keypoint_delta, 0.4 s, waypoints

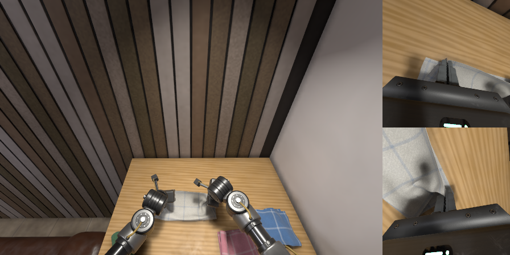R 91 760 437, -9 91 40, 22 -38 90, 2. L -122 761 449, 5 78 63, 100 -9 3, 2. Base. Head 0 38. Camera 1609, 0 62 79, 100 0 0

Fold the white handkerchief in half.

R505506501503500501501504493 L506506495496501500505500500 B500500500
